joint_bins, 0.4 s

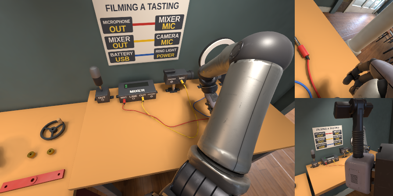R joints 163 40 -49 93 143 74 -17, 198 -539 71, 2 -13 -99, -95 31 -6, 15, tips 14 20 90, 14 59 91, 5 37 62, -9 34 55. Torso joints 716. Base. Head -40 46. Camera 112 -55 550, 53 -45 -72, -64 -77 0

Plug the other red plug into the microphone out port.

125 150 113 88 136 150 123 48 128 128 128 128 128 128 128 128 128 128 128 128 128 128 128 128 128 128
